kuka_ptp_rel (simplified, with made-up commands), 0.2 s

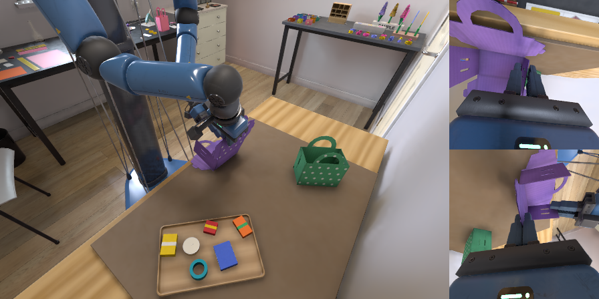R joints -15 18 80 22 -101 -66, 494 -20 154, -16 34 -92, -98 6 20, 6. L joints -48 -22 93 -56 -45 79, 384 71 64, 80 -2 -60, 2 100 0, 16. Torso joints 824. Base. Camera 768 -385 552, -45 56 -69, 77 64 2

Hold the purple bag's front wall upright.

R: GRIP(6.1)
L: PTP_REL {A1 -1.42, A2 -1.03, A3 1.78, A4 0.32, A5 -1.53, A6 0.21}
